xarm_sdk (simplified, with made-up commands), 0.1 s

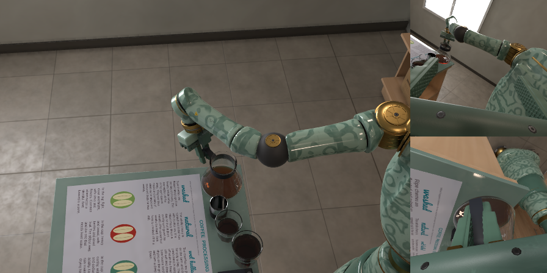R 277 -660 76, 5 37 -93, -99 16 1, 12. L 392 51 392, -39 -92 -7, -91 37 20, 110. Camera 931 -139 1311, -47 -37 -80, -63 77 1
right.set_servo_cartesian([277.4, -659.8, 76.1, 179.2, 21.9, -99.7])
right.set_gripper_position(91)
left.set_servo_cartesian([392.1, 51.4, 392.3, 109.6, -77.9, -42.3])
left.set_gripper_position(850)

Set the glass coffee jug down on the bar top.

right.set_servo_cartesian([278.2, -658.2, 63.5, 179.1, 22.3, -99.6])
right.set_gripper_position(0)
left.set_servo_cartesian([391.6, 51.7, 392.4, 109.5, -78.0, -42.3])
